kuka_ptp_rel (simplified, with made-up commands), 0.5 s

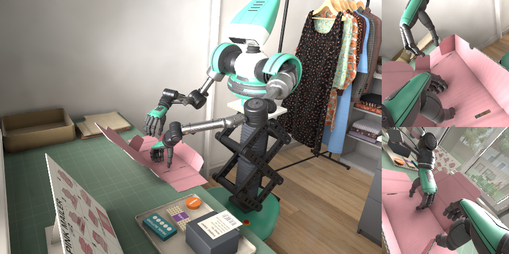R joints 25 23 -25 109 28 -61 3, 553 -82 859, 25 13 -96, 83 47 28, 49, tips 15 15 125, 21 79 125, 4 79 125, -13 80 122, -27 82 109. L joints 74 24 -82 56 108 -58 -68, 580 60 777, 1 0 -100, -6 100 0, 48, tips 15 -16 124, 21 -79 125, 4 -79 125, -13 -80 122, -27 -82 109. Torso joints 240. Base. Camera 1115 1079 1440, -51 -77 -39, -84 54 3

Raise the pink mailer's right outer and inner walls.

R: PTP_REL {A1 0.89, A2 1.03, A3 0.74, A4 -0.15, A5 2.90, A6 0.11, A7 -2.09}
R: GRIP(49.7)
R: SET_thumb({thumb_x -0.8, thumb_y -1.2, thumb_z 0.1})
L: PTP_REL {A1 0.01, A2 -0.08, A3 0.00, A4 -0.13, A5 0.02, A6 -0.03, A7 -0.05}
L: GRIP(33.9)
L: SET_thumb({thumb_x 0.1, thumb_y 1.1, thumb_z 0.1})
L: SET_middle({middle_x 0.0, middle_y -1.0, middle_z 0.0})
